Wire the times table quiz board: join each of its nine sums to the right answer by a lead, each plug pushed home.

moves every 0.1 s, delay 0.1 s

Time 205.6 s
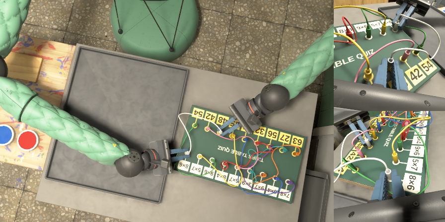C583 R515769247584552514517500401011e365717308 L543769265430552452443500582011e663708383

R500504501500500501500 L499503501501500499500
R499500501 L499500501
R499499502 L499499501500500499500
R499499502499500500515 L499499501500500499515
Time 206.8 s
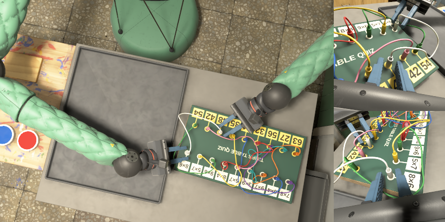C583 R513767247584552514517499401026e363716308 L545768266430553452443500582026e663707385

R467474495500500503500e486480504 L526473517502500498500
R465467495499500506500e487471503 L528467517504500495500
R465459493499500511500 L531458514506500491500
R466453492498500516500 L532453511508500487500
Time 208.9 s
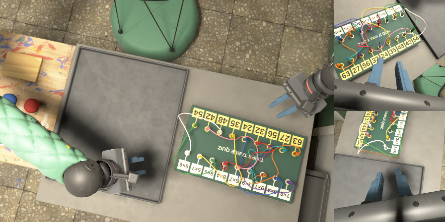C583 R480726238554584509516500401026e352669315 L577727278455584469443500582026e669694402

done
